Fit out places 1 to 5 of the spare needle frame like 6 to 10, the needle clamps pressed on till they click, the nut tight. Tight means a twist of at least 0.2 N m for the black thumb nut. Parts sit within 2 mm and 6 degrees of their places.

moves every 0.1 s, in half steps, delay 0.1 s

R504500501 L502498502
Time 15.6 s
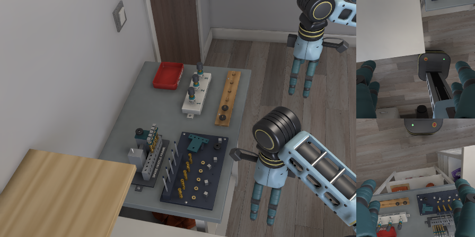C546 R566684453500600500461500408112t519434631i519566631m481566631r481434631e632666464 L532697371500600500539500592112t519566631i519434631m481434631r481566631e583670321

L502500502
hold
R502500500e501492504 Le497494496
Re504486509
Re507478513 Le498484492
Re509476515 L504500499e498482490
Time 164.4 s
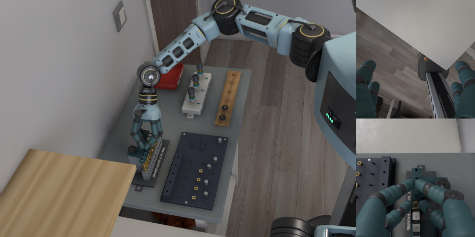C546 R448739448486582445403500524000t519493630i519506630m481512631r481489631e521669511 L528697314500600500464500593112t519566631i519434631m481434631r481566631e602626299

hold
Rt499500500i500499499m500495498r500504498
R502496500t500496500i500504500m500500499r500500499
Rt500492501i500509501m500504500r500496500
R502494500t500492501i500510501m500505500r500495500
R502484500r500495500
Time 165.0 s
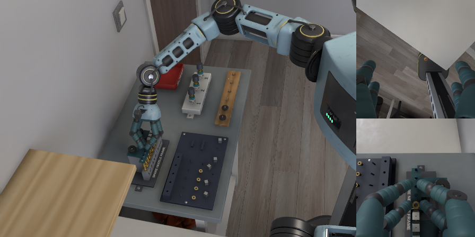C546 R448739448486582445403500524008t519487631i519511631m481514631r481486631e521669511 L528697314500600500464500593112t519566631i519434631m481434631r481566631e602626299

R504472499r500497500
R523462493r500499500
R548460484500502500500
R577484475500504500500
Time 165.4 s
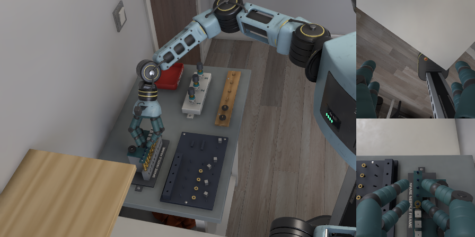C546 R450734447486582445403500524017t519484631i519517631m481517631r481483631e522668512 L528697314500600500464500593112t519566631i519434631m481434631r481566631e602626299

R598520468500506500500
R605552465498506500500
R607570465498506500500
R605576465500506498500
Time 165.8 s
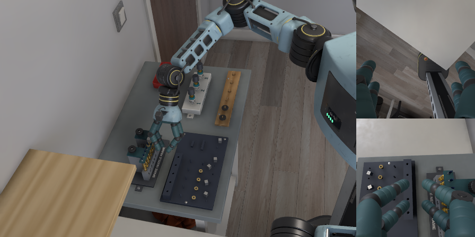C546 R466738442483582446404499528017t519484631i519517631m481517631r481483631e530668519 L528697314500600500464500593112t519566631i519434631m481434631r481566631e602626299

R605576465500506498500
R596576469
R580574474498504500500
R554564483
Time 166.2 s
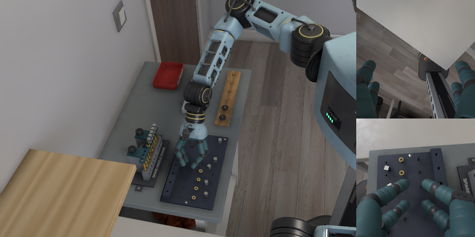C546 R484753436482582446405499532017t519484631i519517631m481517631r481483631e533671521 L528697314500600500464500593112t519566631i519434631m481434631r481566631e602626299

R529550490
R509532496
R502516500
R502504502
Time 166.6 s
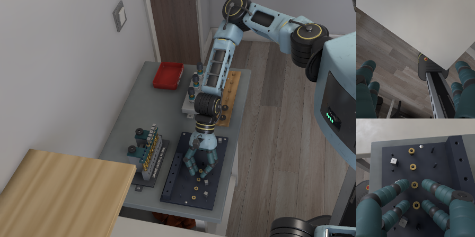C546 R489761434481582446405500532017t519484631i519517631m481517631r481483631e531673519 L528697314500600500464500593112t519566631i519434631m481434631r481566631e602626299

hold
hold
Rt500503500i500497500m500497500r500503500
Rt500506500i500495500m500494500r500505500
